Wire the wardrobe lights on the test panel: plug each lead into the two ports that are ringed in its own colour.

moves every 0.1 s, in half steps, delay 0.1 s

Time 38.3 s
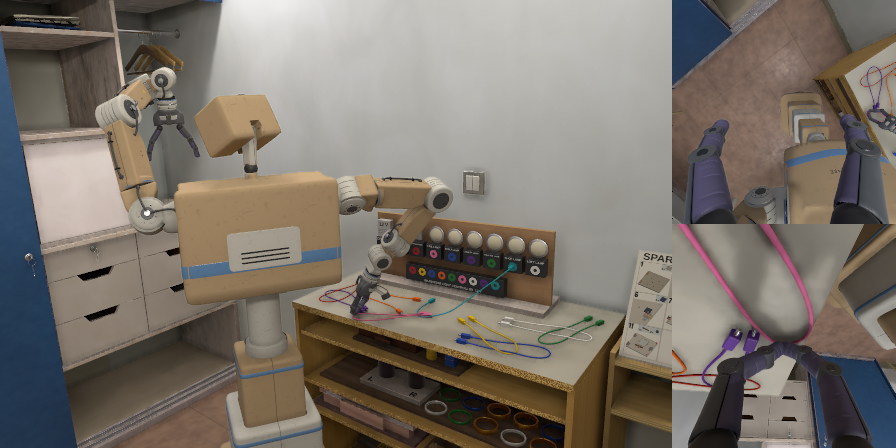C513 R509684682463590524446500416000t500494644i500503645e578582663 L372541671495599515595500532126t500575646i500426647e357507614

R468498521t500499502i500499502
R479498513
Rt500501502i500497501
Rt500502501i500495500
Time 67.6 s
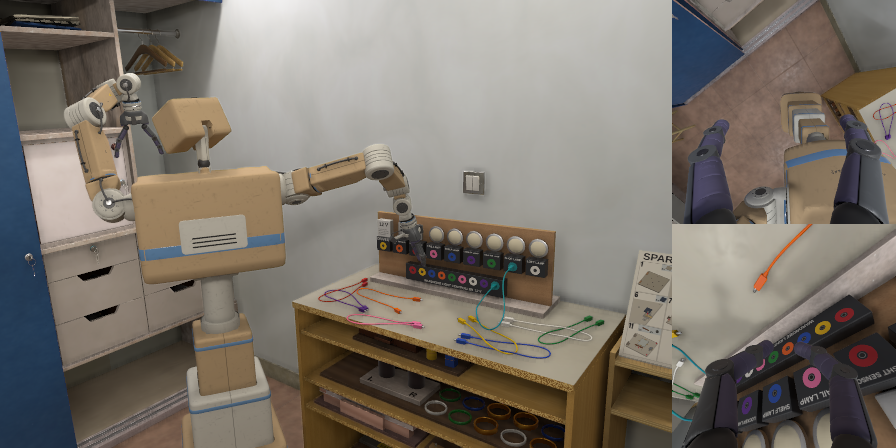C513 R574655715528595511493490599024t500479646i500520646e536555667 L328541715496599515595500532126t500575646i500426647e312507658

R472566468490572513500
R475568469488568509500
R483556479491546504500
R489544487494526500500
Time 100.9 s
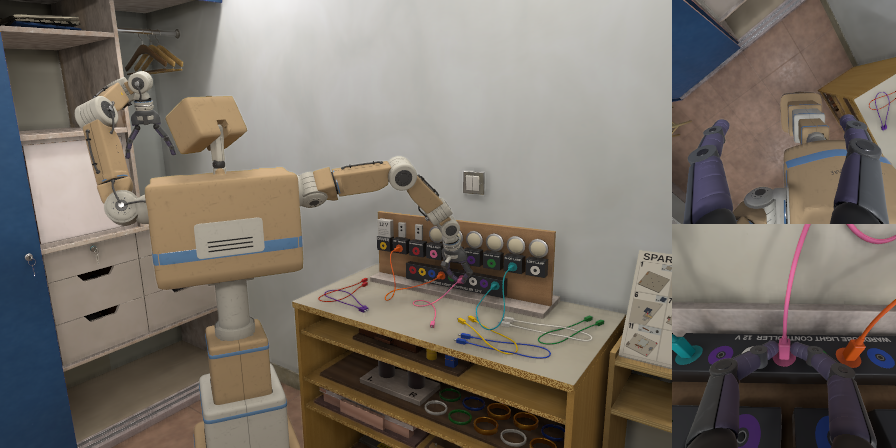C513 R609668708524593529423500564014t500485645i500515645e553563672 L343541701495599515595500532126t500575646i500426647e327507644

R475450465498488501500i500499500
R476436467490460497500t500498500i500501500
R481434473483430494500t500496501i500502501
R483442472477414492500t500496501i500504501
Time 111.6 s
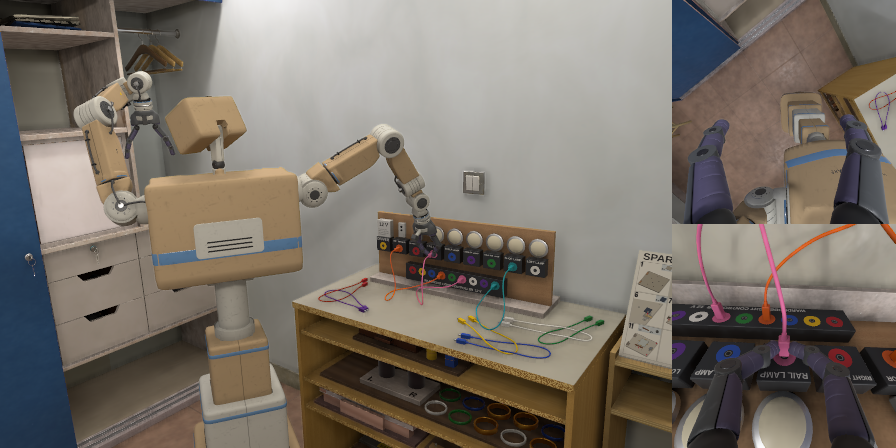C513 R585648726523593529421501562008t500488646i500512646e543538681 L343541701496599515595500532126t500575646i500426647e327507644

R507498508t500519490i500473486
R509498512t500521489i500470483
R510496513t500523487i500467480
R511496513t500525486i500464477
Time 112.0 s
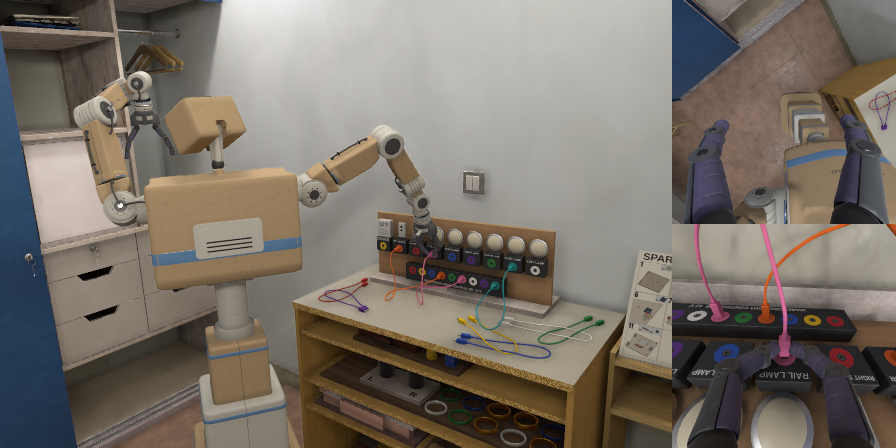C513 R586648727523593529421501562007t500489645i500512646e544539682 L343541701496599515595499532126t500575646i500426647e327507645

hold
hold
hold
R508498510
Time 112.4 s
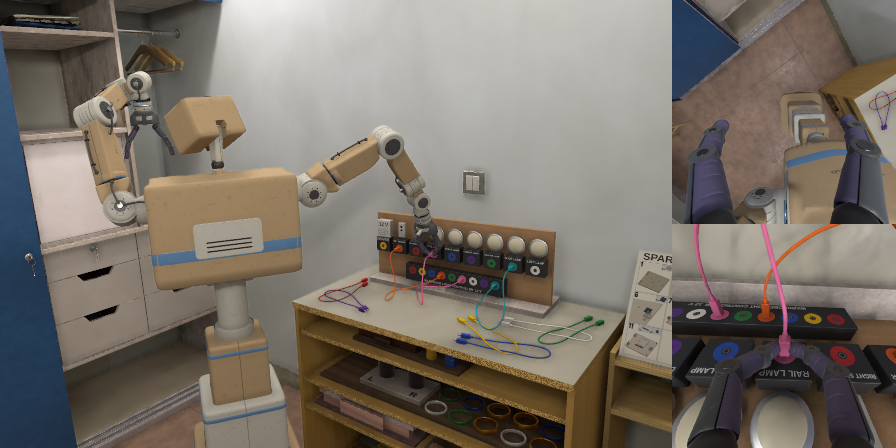C513 R586648727523593529421501562006t500489645i500512646e544540682 L343541701496599515595499532126t500575646i500426647e327507645

R509500512
R509500512
hold
hold
R504498505t500519490i500471484
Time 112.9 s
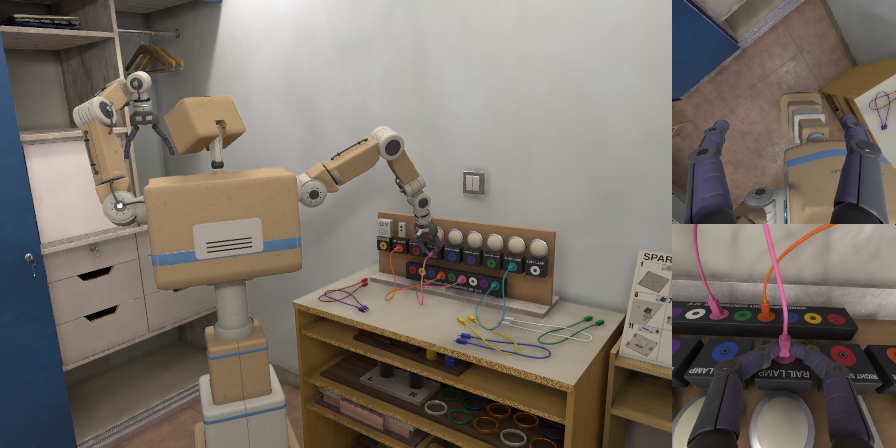C513 R587649728523593529421501562006t500489645i500512646e544540682 L342541700496599515595499532126t500575646i500426647e327507644

R500498500t500507497i500489496
R499498498t500499500i500501500
R499498496t500497500i500503500
R498498494t500495500i500505500
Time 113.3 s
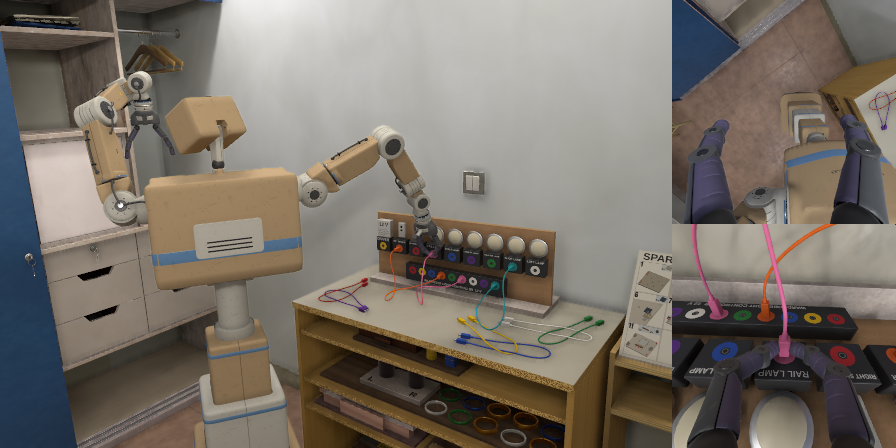C513 R586649728524593529421501562010t500487646i500513646e544539682 L343541701496599515595500532126t500575646i500426647e327507645

R494494491t500493500i500507500
R486480482500498500500t500494500
R474464472501492502500i500503501
R458456465499476503500
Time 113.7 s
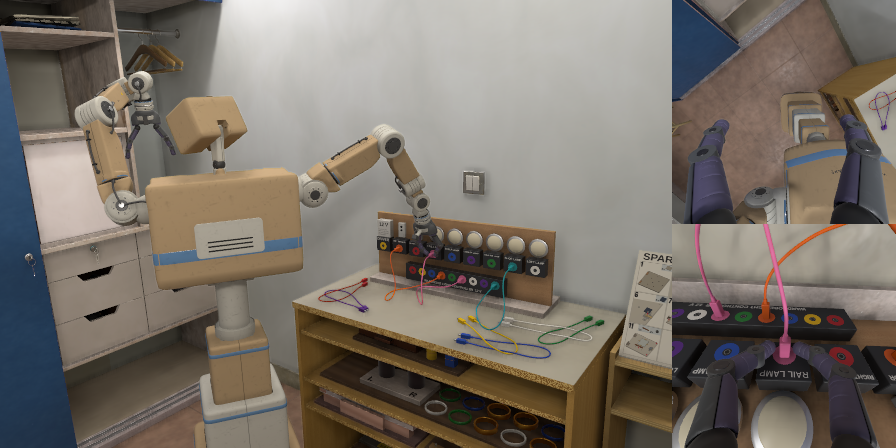C513 R585646725523593530421500561023t500480646i500520646e542535679 L343541701495599515595500532126t500575646i500426647e327507644

R441456465499462503500
R422472473500452504500
R408490480500446506500t500500501
R417498486503450507500
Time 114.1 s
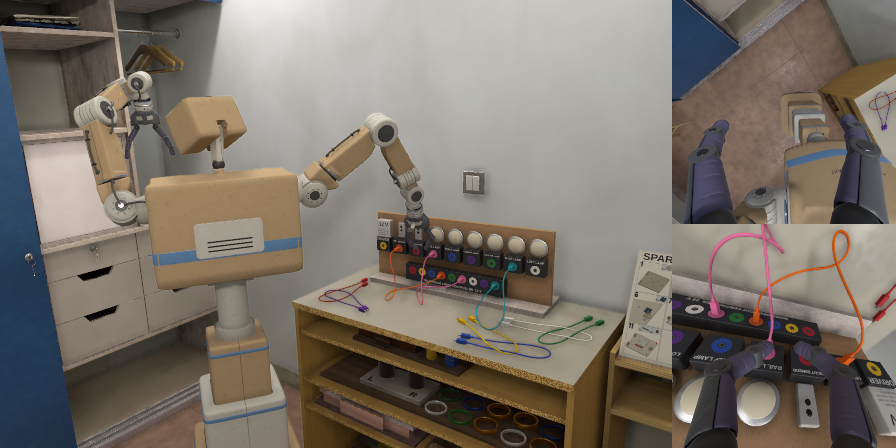C513 R570640719512593535406499535024t500479645i500520647e537527673 L343541701496599515595500532126t500575646i500426647e327507644

R433500488502460506500e494492496
R452498489501472504500e496494501
R465498492503480503500e497498499
R481496497e501500497
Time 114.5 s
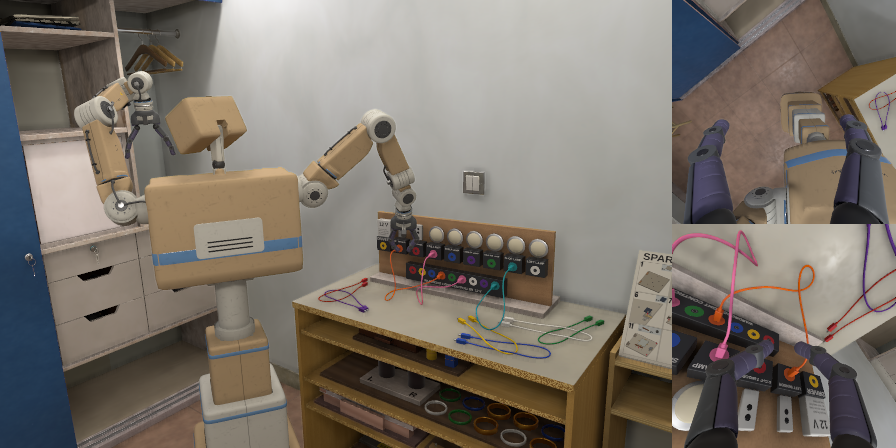C513 R557640717499593537400496509024t500479646i500520647e536525672 L343541701495599515595500532126t500575646i500426647e327507644

Re500502500
R499496496500500500500
R499498496
hold
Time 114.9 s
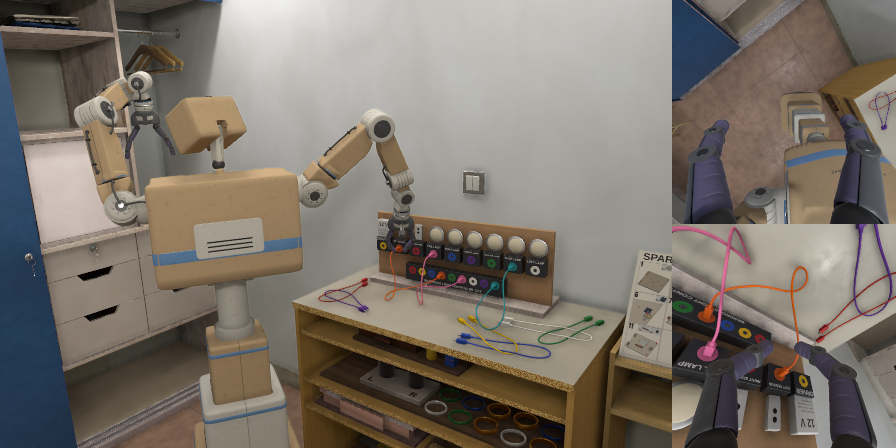C513 R556640717498592538400495506024t500480646i500520647e536525672 L343541701495599515595500532126t500575646i500426647e327507644

B496498500
B490494500
B484489500
R504498494 B478485500
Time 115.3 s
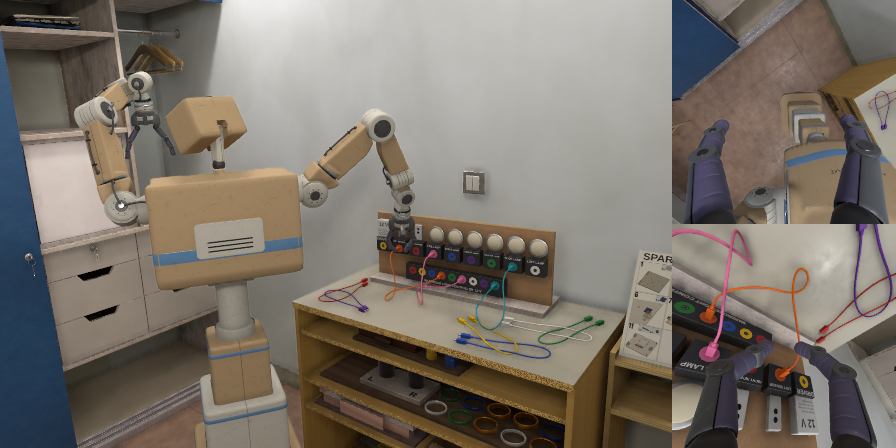C513 R558640715498593538400495506024t500480646i500520647e539525669 L345541699496599515595499532126t500575646i500426647e331507641

B471481499
B465478499
B460475500
B456472500
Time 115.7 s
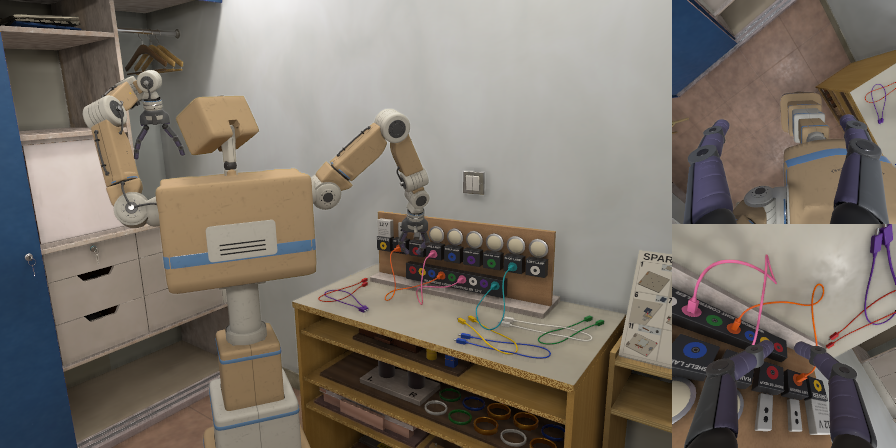C513 R571640705498592538400495507024t500480646i500520647e553525658 L358541689496599515595500532126t500575646i500426647e344507631

B453470499
B452469499
B451468499
B450468499
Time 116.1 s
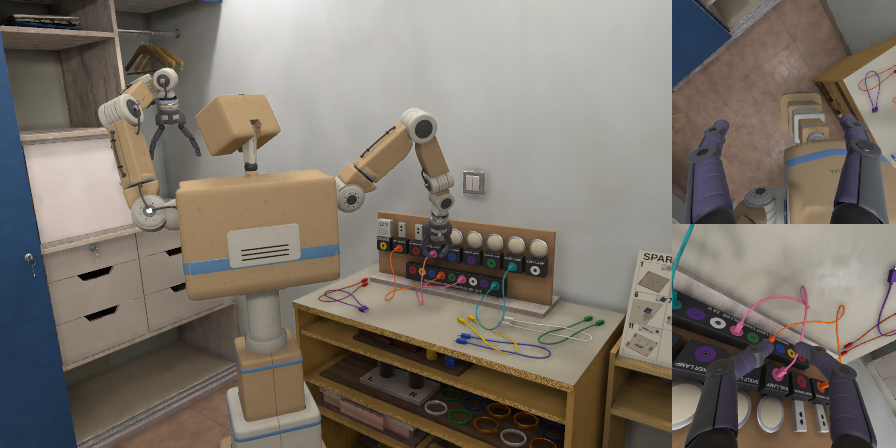C513 R590640690498592538400495507024t500480646i500520647e572525643 L377541674496599515595500531126t500575646i500426647e363507616

B451469499
B454470500
B456472500
B460474499
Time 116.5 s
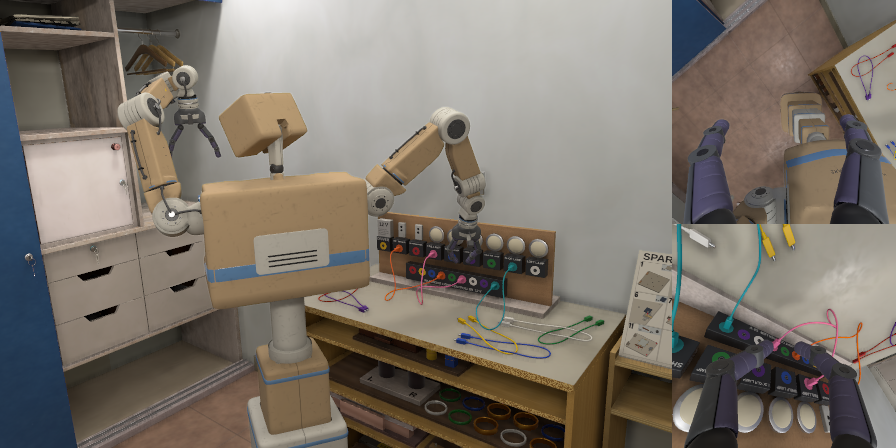C513 R609640674498592538400495507024t500480646i500520647e591525627 L396541659496599515595500531126t500575646i500426647e382507601

B464477499
B469480500
B475484500
B482488499
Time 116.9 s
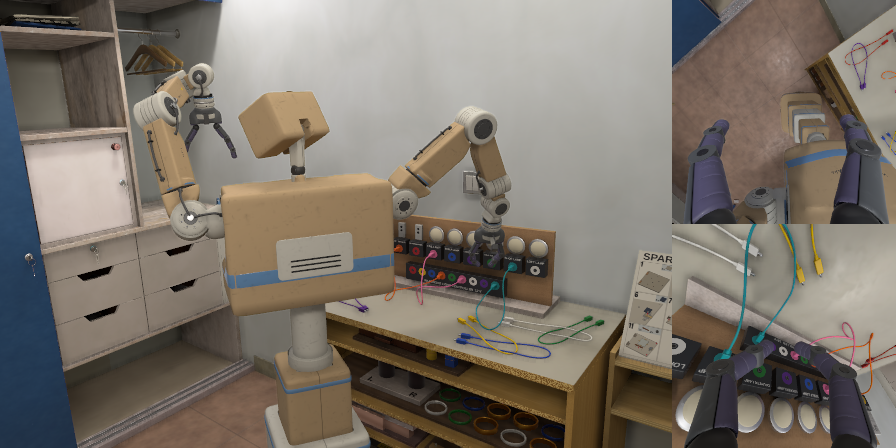C513 R623640663498592538400495507024t500480646i500520647e603525617 L410541648495599515595500531126t500575646i500426647e394507591

B488493500
hold
hold
hold
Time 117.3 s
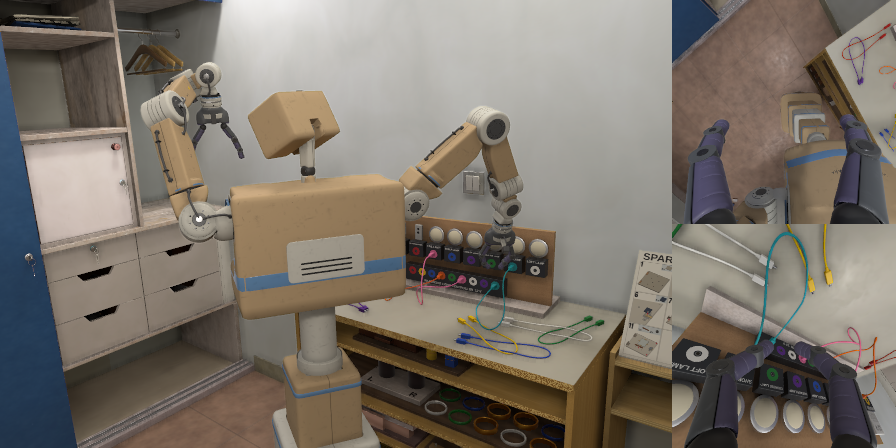C513 R626640660498592538400495507024t500480646i500520647e606525615 L413541644496599515595500531126t500575646i500426647e397507588

hold
hold
hold
hold
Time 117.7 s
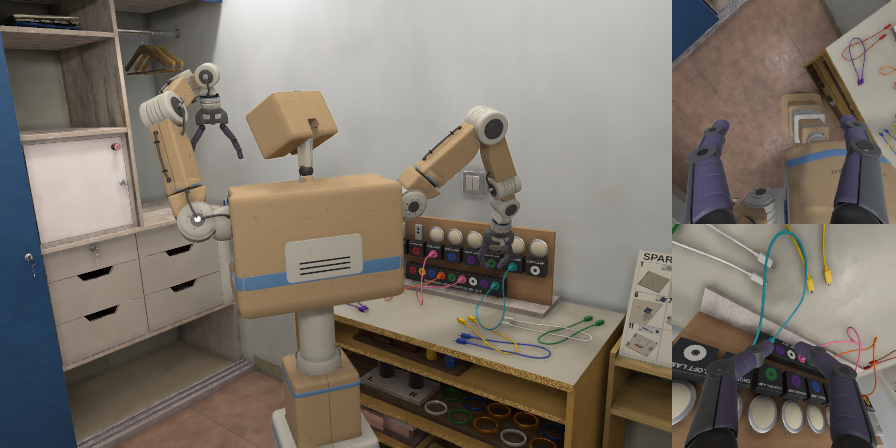C513 R626640660498592538400495507024t500480646i500520647e606525615 L413541645496599515595500531126t500575646i500426647e397507588

hold
hold
hold
R476510494503494501500t500506500i500494500
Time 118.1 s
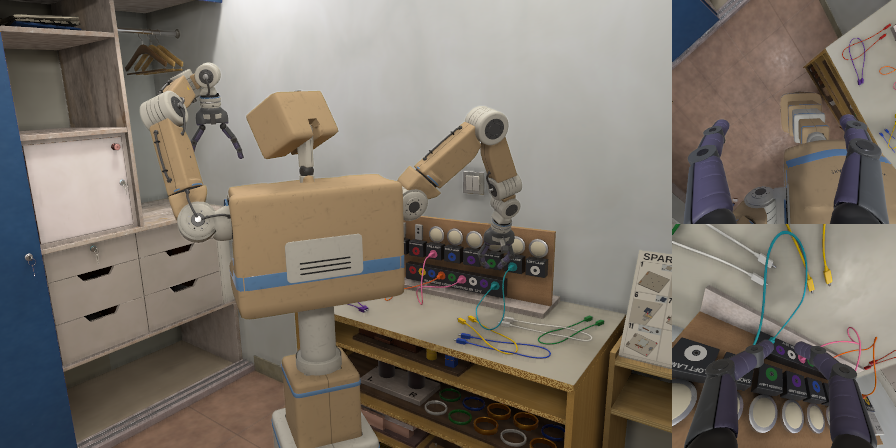C513 R626640660498592538400495507024t500480646i500520647e606525615 L413541645496599515595500531126t500575646i500426647e397507589

R451524491503484503500
R429536489507466502500t500506500i500494500
R417548486509450501500t500506500i500494500
R419560487514444499500t500503499i500496499
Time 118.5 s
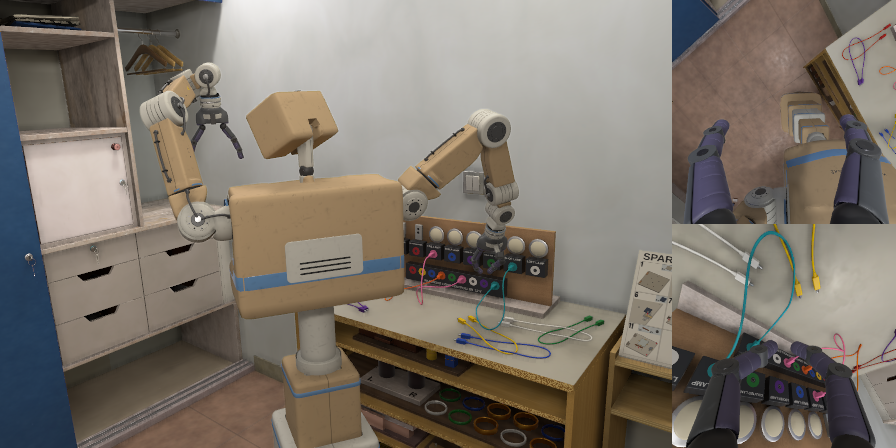C513 R615646659490591540401494489012t500486646i500514647e610531615 L413541645496599515595500531126t500575646i500426647e397507588

R426574488518444497500t500511495i500484493
R449586490514464497500t500504499i500494498
R467592492510486498500t500509497i500488495
R483574494506498498500t500496502i500505502
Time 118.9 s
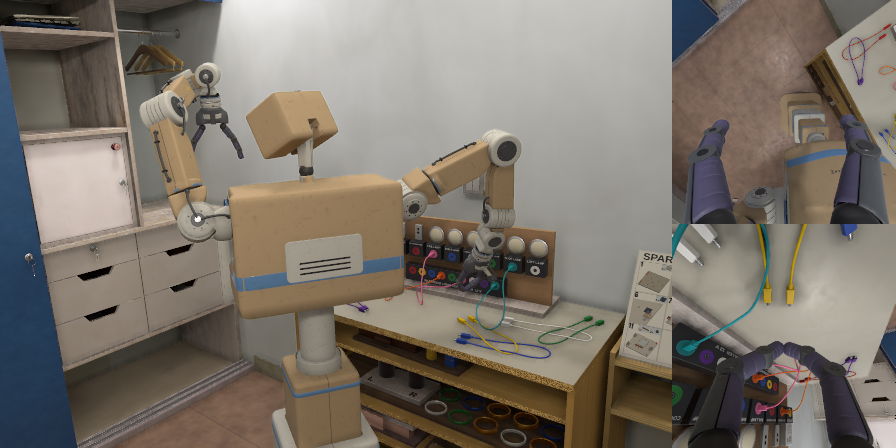C513 R601664657478587544409498458000t500492645i500506645e619550619 L413541645496599515595500531126t500575646i500426647e397507589

R494546496504500499500t500497501i500504502
R499526496
R499516496502500499500
R499508498
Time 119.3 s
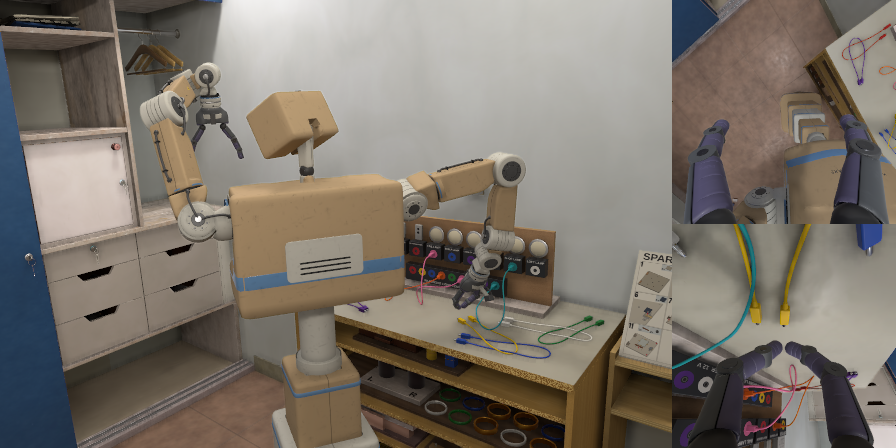C513 R600674657478586546410499457003t500490646i500509646e621558622 L413541645496599515595500531126t500575646i500426647e397507588

R501502497
hold
R499498496
hold
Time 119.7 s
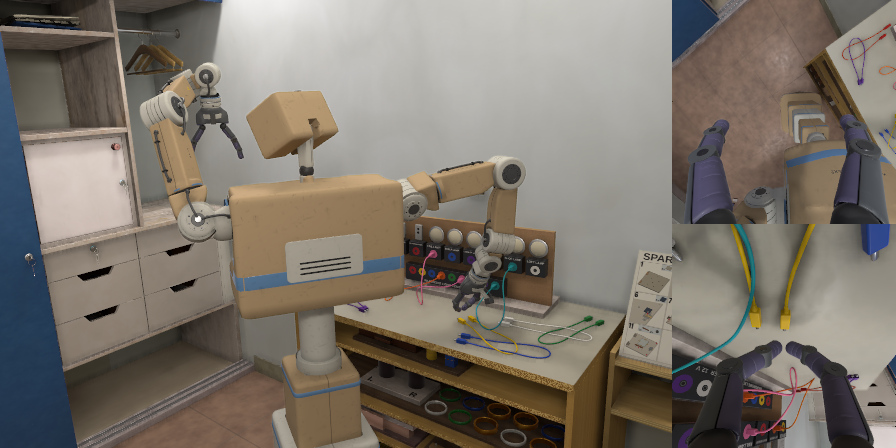C513 R600675657478586547410500457003t500490646i500510646e621559623 L413541645496599515595500531126t500575646i500426647e397507588

hold
R500510494
R502524488
R503524490
R501516491t500493500i500507500
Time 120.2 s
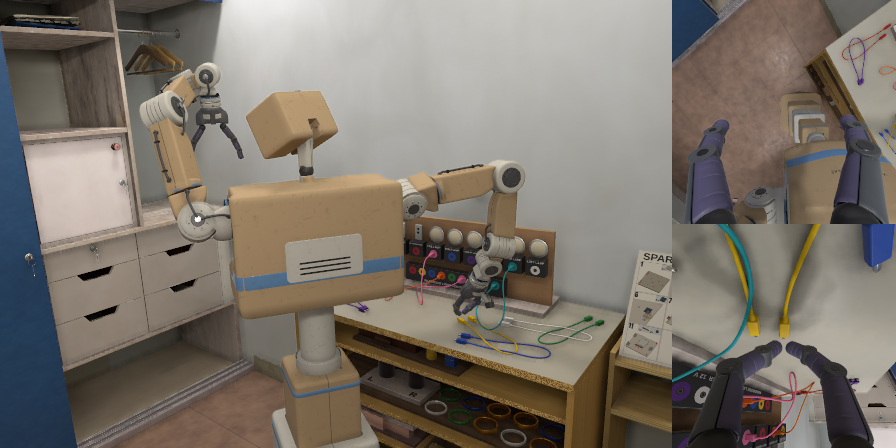C513 R600680655478586547410500457004t500490646i500510646e622564624 L413541645496599515595500531126t500575646i500426647e397507588

Rt500492500i500508500
R499498496499500498500
hold
R499500498
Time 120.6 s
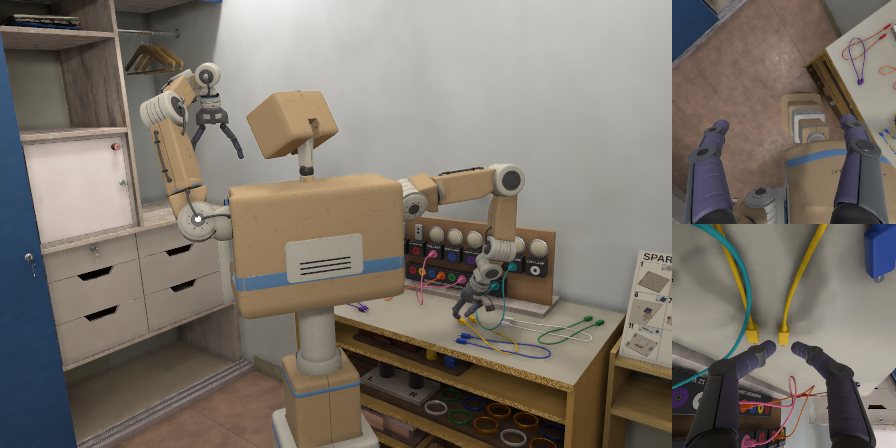C513 R600680655478586546410500457019t500482646i500517646e622565625 L413541645496599515595500531126t500575646i500426647e397507588

R499510498
R499518498
R499516498
R499510498
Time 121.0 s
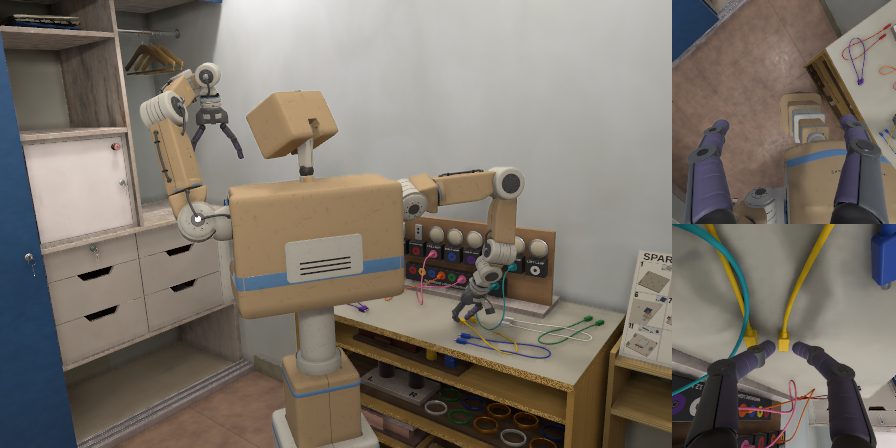C513 R601684655478586546410500457019t500482646i500518646e622568626 L413541645496599515595500531126t500575646i500426647e397507588

R499504496
hold
hold
Rt500504500i500496500
hold
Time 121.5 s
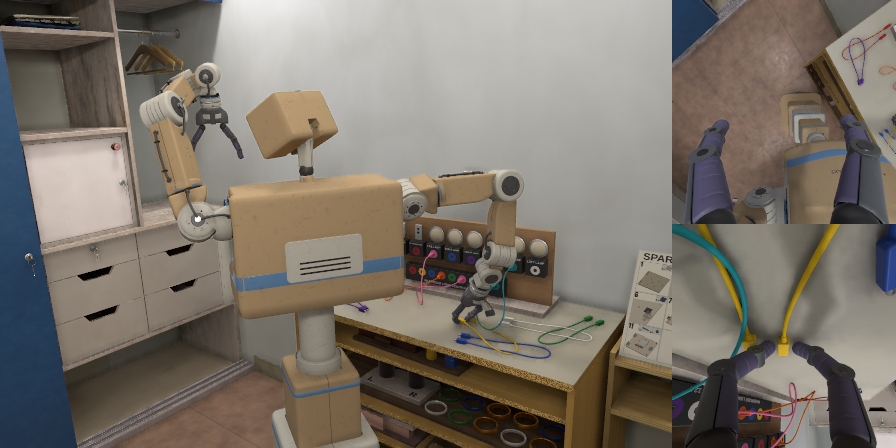C513 R600684655478586546410500457018t500482646i500517646e622569626 L413541645496599515595500531126t500575646i500426647e397507588

Rt500504500i500496500
Rt500504500i500496500
Rt500504500i500496500
Rt500505500i500495500
Rt500509496i500486494
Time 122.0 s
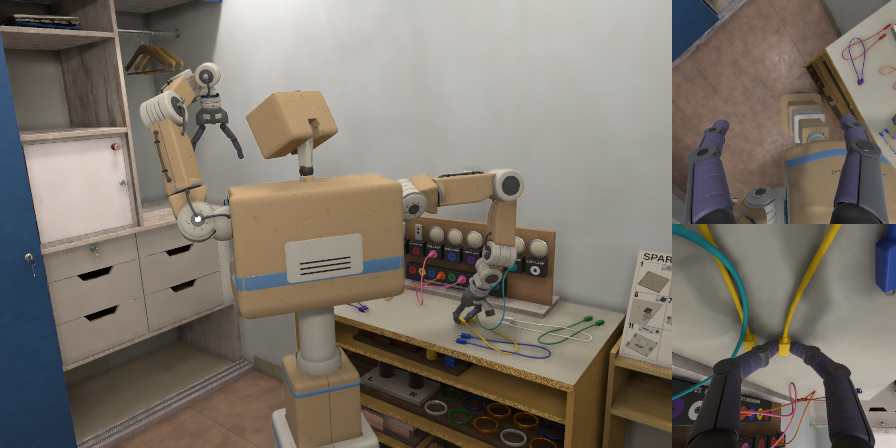C513 R601684655478586546410500457010t500487647i500513647e622569626 L413541645496599515595500531126t500575646i500426647e397507588

Rt500518490i500472484
Rt500526485i500463475
Rt500523487i500467479
Rt500516492i500475487
Rt500510496i500484493
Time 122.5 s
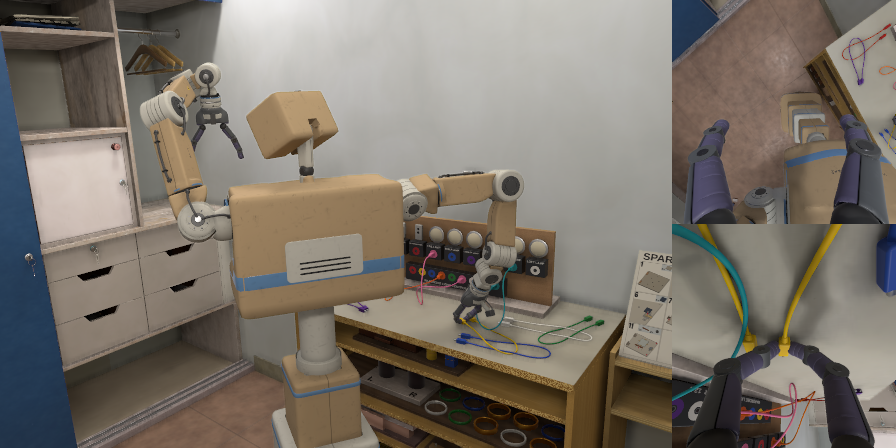C513 R601684655478586546410500457007t500488645i500511646e622569626 L413541645496599515595500531126t500575646i500426647e397507588

hold
R499492498
R499468498t500511495
R499438498498500501500
R496412500496504506500
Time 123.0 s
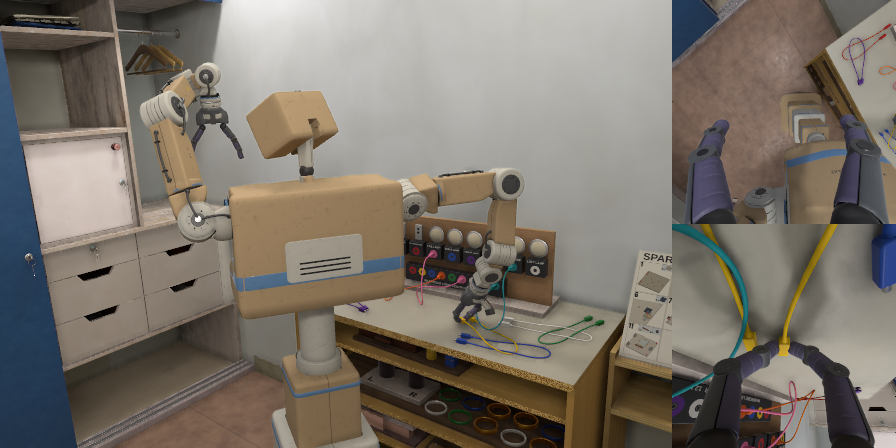C513 R601680655478586546410500457008t500487646i500512646e621562624 L413541645496599515595500531126t500575646i500426647e397507588

R490396502494508511500
R468398511491514521500t500514494i500480490
R439414520488516529500t500516492i500476487
R413446530483516533500t500519490i500472484
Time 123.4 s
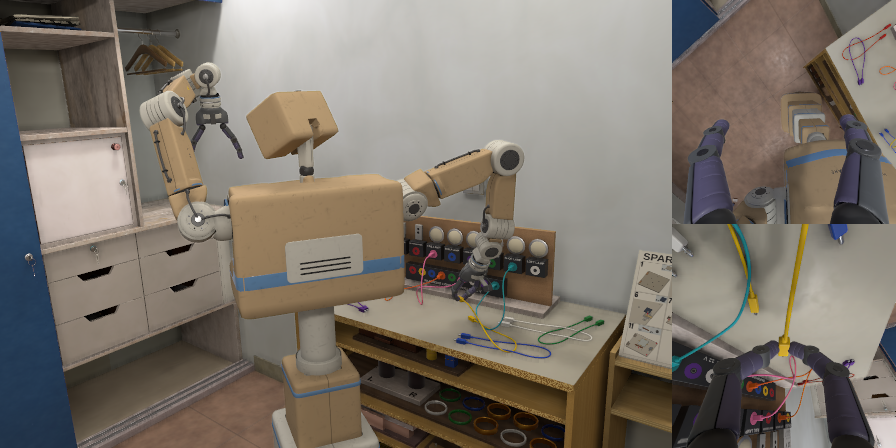C513 R594658657471586542407485466007t500488645i500511646e617543618 L413541645496599515595500531126t500575646i500426647e397507588

R394474538477514535500t500521489i500469482
R383490540473512534500t500523487i500466479
R383494540472510528500t500524486i500465477
R388492549474512517500
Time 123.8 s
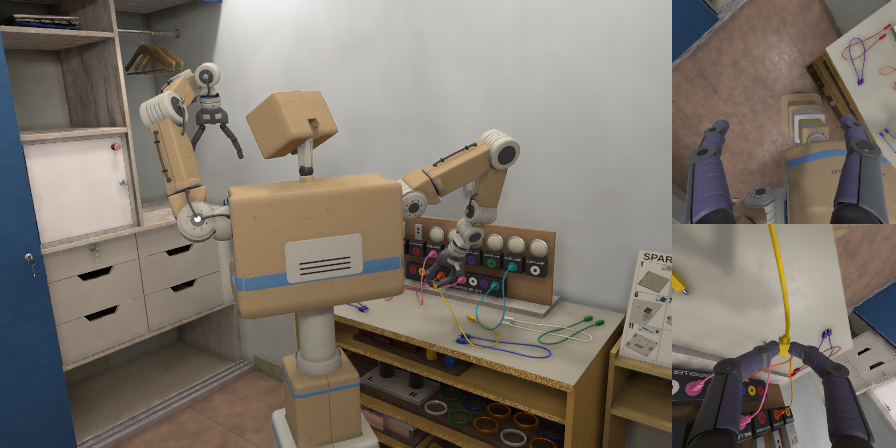C513 R573655664456584531410461479007t500488645i500511646e617546624 L413541645496599515595500531126t500575646i500426647e397507589

R396484563478516509500
R431472587485524495500t500519491i500471484
R472464602493532483500t500515493i500476488
R498462593498532479500t500511495i500482491
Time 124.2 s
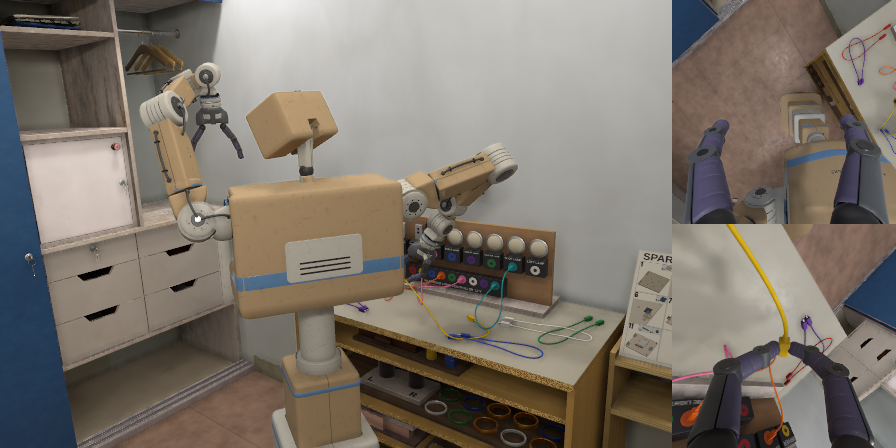C513 R555652680459587525409458498007t500488645i500511646e618560634 L413541645496599515595500531126t500575646i500426647e397507588

R513468570501528480500t500514493i500478489
R520476555501524480500t500517491i500474486e480624547
R518478551501522480500t500521489i500469482e465598559
R510480546502518482500t500523487i500466479e462540562
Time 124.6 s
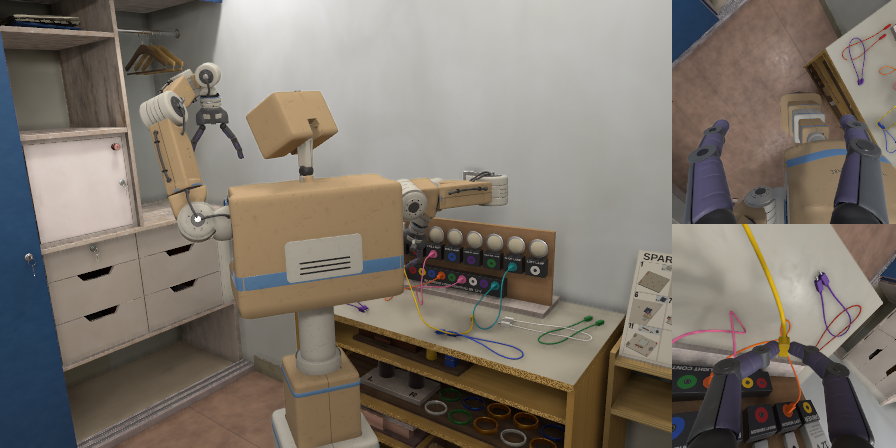C513 R558647695476592532406470516007t500488645i500511646e615582643 L413541645496599515595500531126t500575646i500426647e397507588

R507484538500516485500t500524486i500465477e469494553
R507484534500516485500t500523488i500467480e475472546
R509484533503516486500t500516492i500475486e473460545
R509482533503516486500t500510496i500483492e473460541
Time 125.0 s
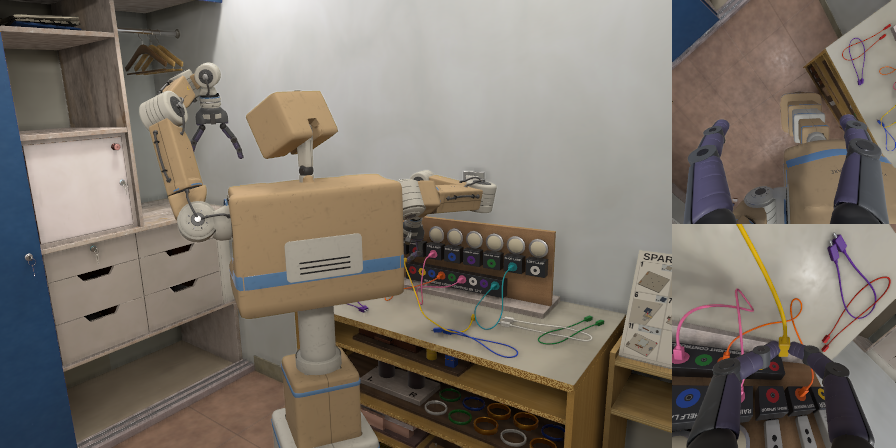C513 R560644704490594534406480528007t500488645i500511646e609577653 L413541645496599515595500531126t500575646i500426647e397507588

R509484533503516486500e470460538
R510484541503520481500i500484493e453452551 Le500500504
R515484561506530472500e424438569
R521492575508536467500t500515493i500479489e401436576
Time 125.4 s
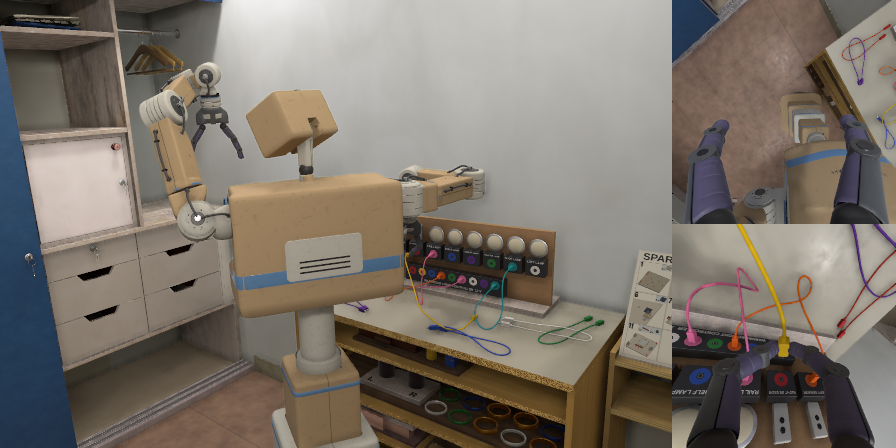C513 R563642713506593536409490541008t500487645i500511646e599567663 L413541645495599515595500531126t500575646i500426647e397507588

R525520578510532470500t500517492i500475487e402470567
R520558565508522477500t500520490i500472484e419516551
R515596537505514485500t500522488i500469481e441550536
R510608509503506492500t500524486i500465478e463560526
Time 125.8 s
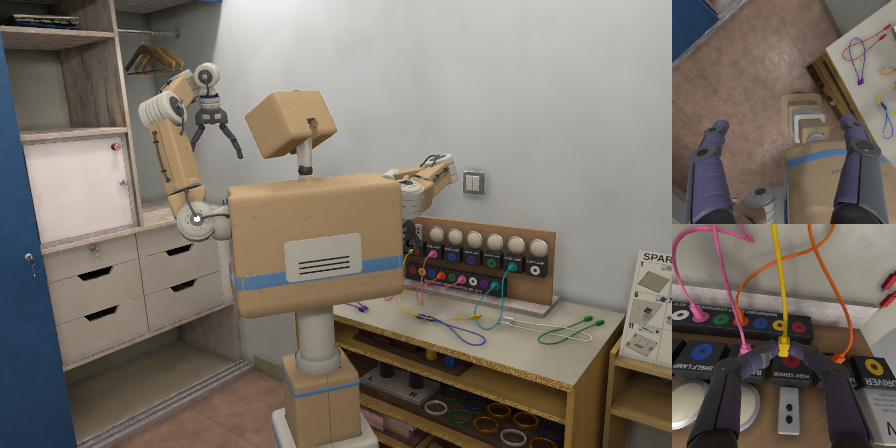C513 R568649729532587537419505558007t500488645i500511646e582567674 L413541645496599515595500531126t500575646i500426647e397507588

R508588493502502495500t500524486i500465477
R506560489501502497500
R503534490t500523487i500465478
R501518491t500517492i500473485
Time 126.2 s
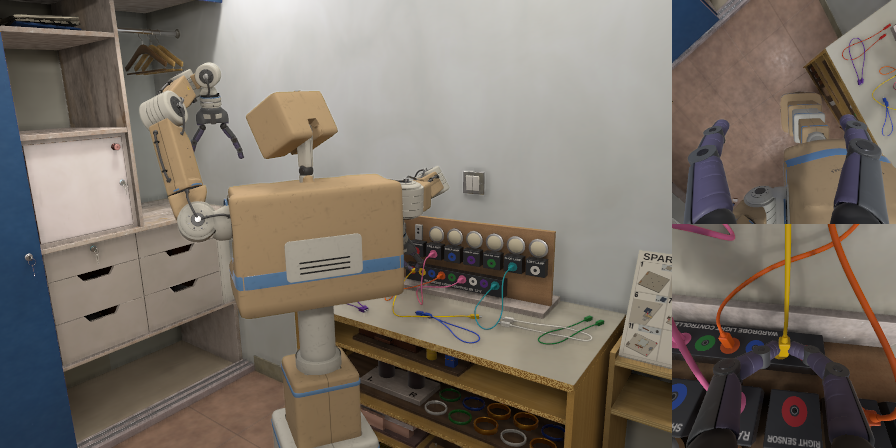C513 R570666729536586537421507561006t500489645i500511646e579575676 L413541645496599515595500531126t500575646i500426647e397507588

R500510494t500511495i500481491
R500504496t500510496i500484492
hold
hold
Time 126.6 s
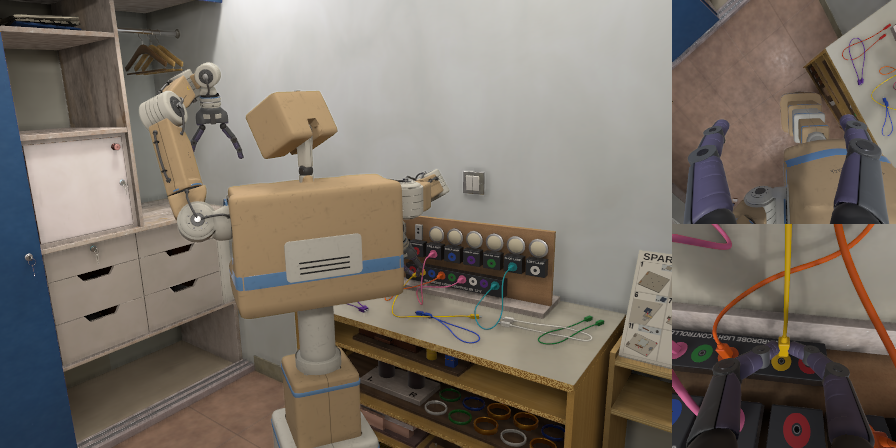C513 R571669729536586537421507561008t500487645i500511646e579576676 L413541645496599515595500531126t500575646i500426647e397507588

hold
R506496504498500501500
R516498513496500501500
R516498513
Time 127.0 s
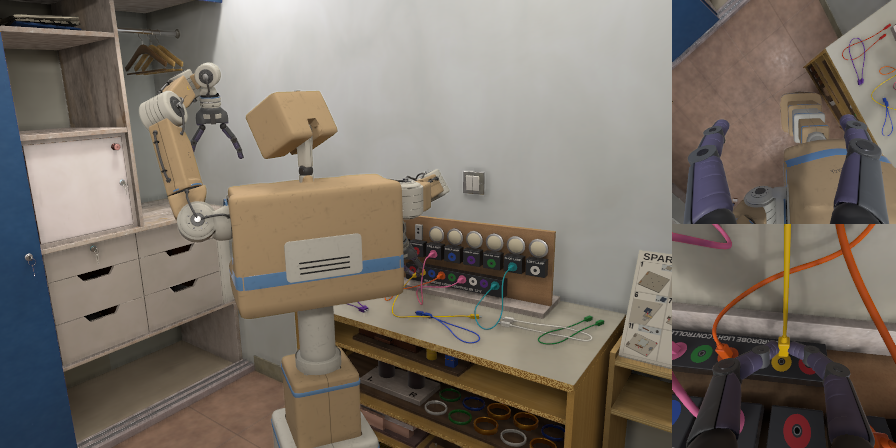C513 R572669730536586536421507561008t500487645i500511646e579576676 L413541645496599515595500531126t500575646i500426647e397507588

R512496508
R507494508
R505496507
R504496505
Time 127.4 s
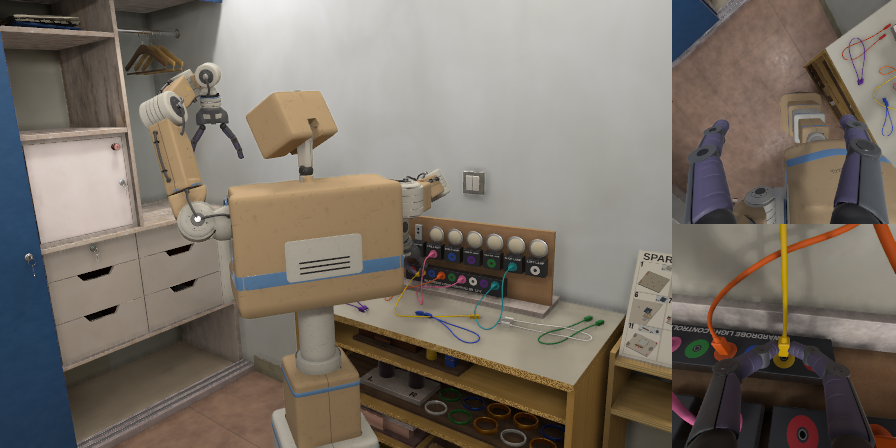C513 R574669733535587535421507561008t500487645i500511646e580576676 L413541645496599515595500531126t500575646i500426647e397507588

R504496505
R506496504
R506498504t500514494i500480491
R507498506t500516492i500476488
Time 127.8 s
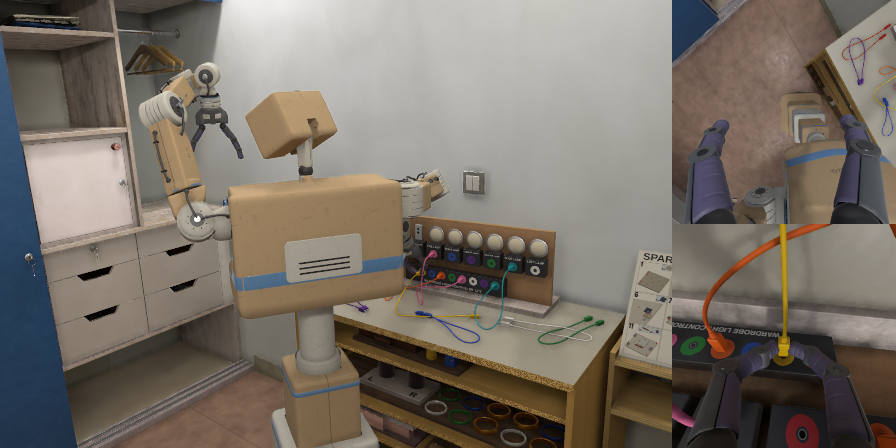C513 R575669734535587535421507560008t500487645i500511645e579577676 L413541645496599515595499531126t500575646i500426647e397507588

R507498508t500519490i500473485
R511498511t500521489i500470483
R513500512t500523488i500466480
R513500510t500524487i500465478
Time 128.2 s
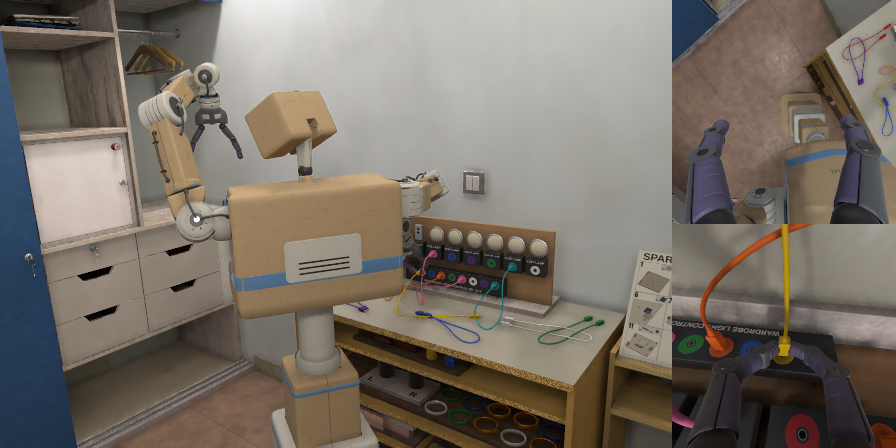C513 R576669735535587535421508560007t500488645i500511645e579577676 L413541645496599515595499531126t500575646i500426647e397507588

hold
hold
R511498506
R513500510
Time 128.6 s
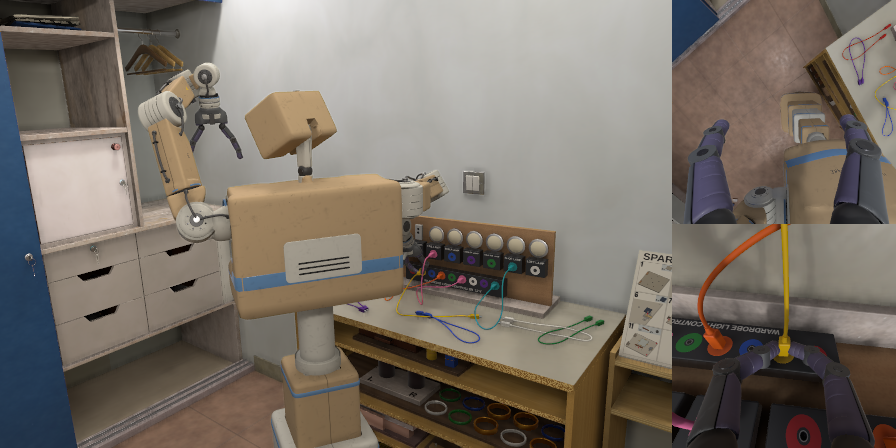C513 R576669735535587535421508560006t500488645i500511645e579577676 L412541645496599515595499531126t500575646i500426647e397507589

hold
hold
hold
R508500503t500519491i500473485
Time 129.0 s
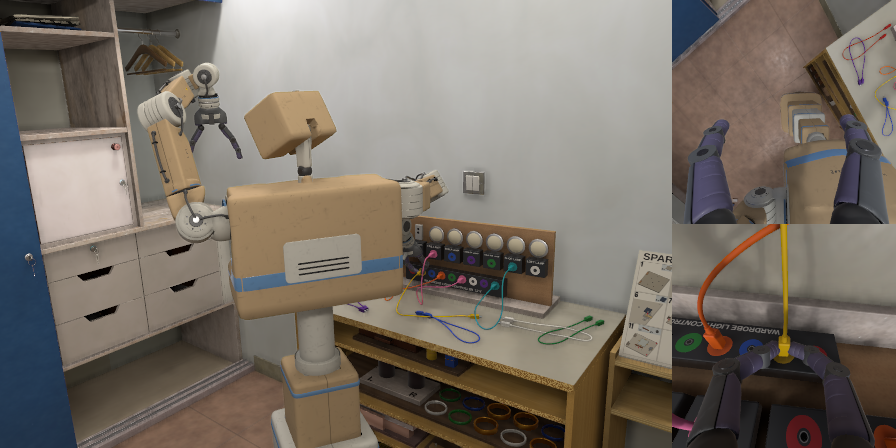C513 R576669735535587535421508560006t500488645i500511645e579577676 L412541645496599515595499531126t500575646i500426647e397507589

R503498497t500506497i500490496
R502500495t500499500i500501500
R500500496t500497500i500503500
R500498494t500496500i500504500
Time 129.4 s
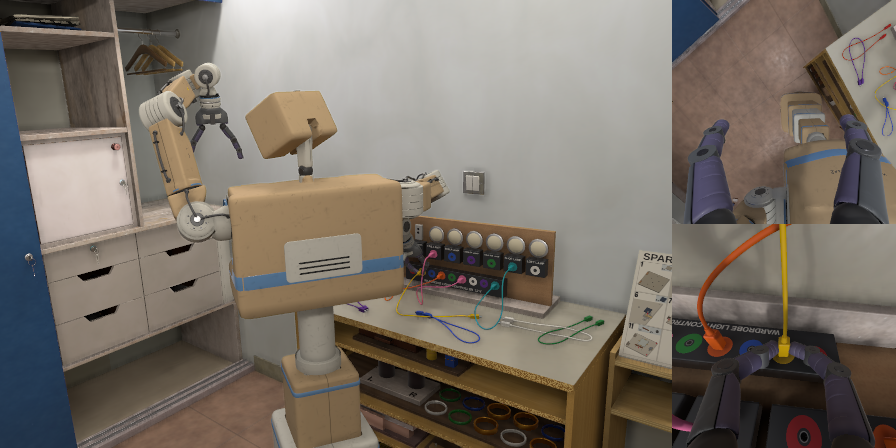C513 R576669735535587535421507561011t500486645i500513645e579577676 L413541645496599515595500531126t500575646i500426647e397507589

R496496491
R486480480498500501500i500502500
R473458470499500503500t500499500i500502500
R467434470499498503500t500498501i500502501e504462500
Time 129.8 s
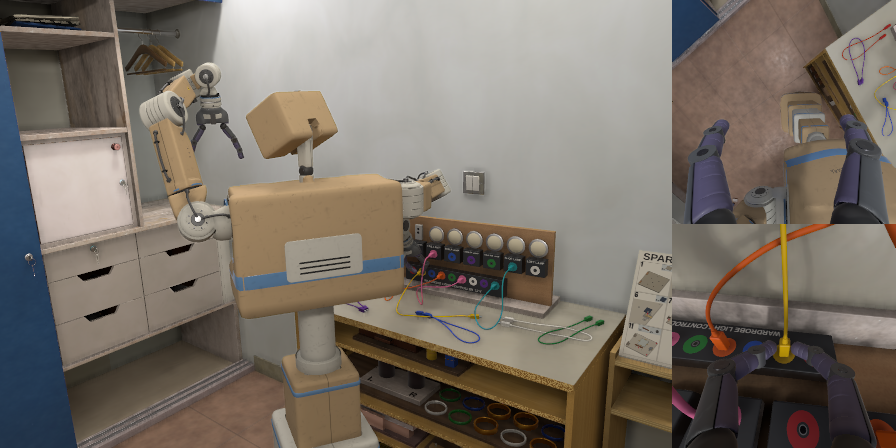C513 R573665732534587535421507560017t500483645i500516645e581575675 L413541645496599515595500531126t500575646i500426647e397507588

R464414475498494501500t500497501i500503501e499448498
R467396481494480502500t500497501e508436493
R469398487489464504500i500502501e520434481
R447424480484446504500e515450483
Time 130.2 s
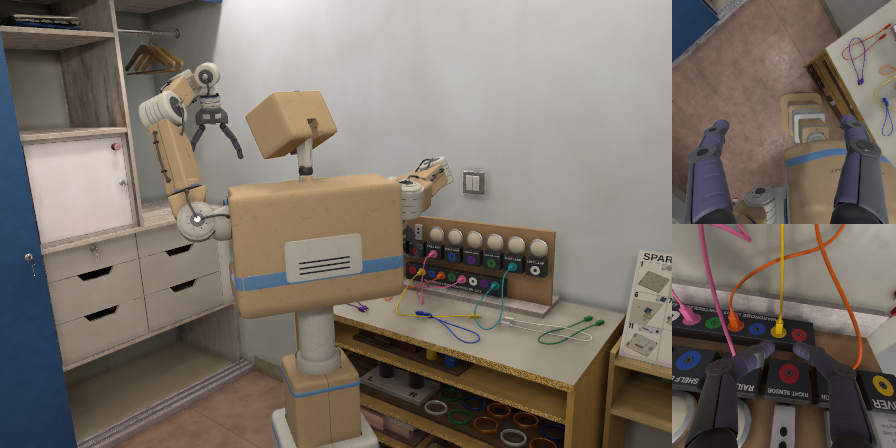C513 R566646728527589536412507548022t500480646i500519646e585562672 L413541645496599515595500531126t500575646i500426647e397507588

R420458472483436505500e502472493
R414480472483438505500i500501500
R426494476486450503500
R445502481490464502500
